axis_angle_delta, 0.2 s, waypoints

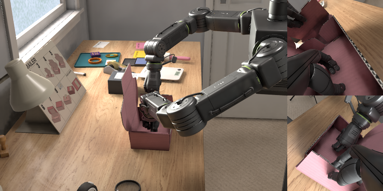R 478 -111 867, -1 -33 -95, 3 94 -33, 0, tips 13 33 104, 20 42 105, 6 43 105, -9 36 47, -18 35 43. L 466 26 767, -2 8 -100, -22 97 8, 29, tips 12 -19 104, 20 -60 105, 5 -60 105, -8 -34 56, -18 -33 50. Base. Camera 227 1391 1590, 18 -89 -43, -98 -19 -2

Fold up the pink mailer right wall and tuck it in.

right position: 0.1 3.7 0.2; rotation: -1.00 0.02 -0.01 6.6; thumb: 0.5 3.3 -1.9; index: -0.7 -2.0 -1.1; middle: -0.1 -1.4 -0.9; ring: 0.0 0.0 0.0; little: 0.1 -0.1 0.1
left position: -0.2 0.3 -1.4; rotation: 0.95 0.29 -0.10 1.5; gripper: 3.5; thumb: 0.0 0.0 0.0; index: 0.3 -1.1 0.2; middle: 0.0 0.0 0.0; ring: 0.0 0.0 -0.1; little: 0.0 0.0 0.0
base: 0.0 0.0 0.0
